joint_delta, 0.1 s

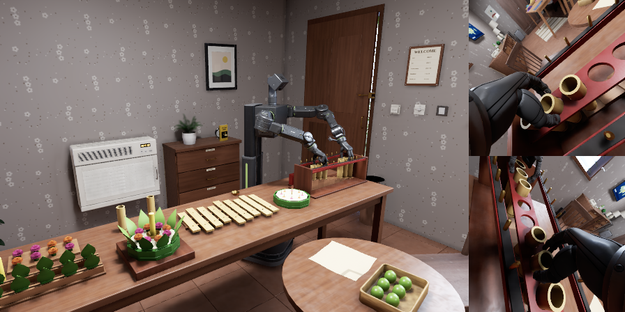R joints 103 72 -123 117 57 -40 44, 494 -283 940, 0 -1 -100, 95 30 0, 43, tips 12 11 105, 20 66 105, 6 67 105, -8 35 50, -18 35 45. L joints 95 9 -116 74 71 -39 53, 617 -47 940, 0 0 -100, -89 46 0, 43, tips 13 -12 104, 20 -67 105, 5 -68 105, -9 -35 50, -18 -34 45. Torso joints 749. Base. Camera 893 -2164 1488, -46 85 -25, 88 47 -1

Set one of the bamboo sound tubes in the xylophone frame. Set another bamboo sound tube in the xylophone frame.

R510505503505513491490501t500499500i500500500m500500500r500499504l501498503 L507501504503507494495501t500501500i500500500m500500500r500501504l501501504 B500500500
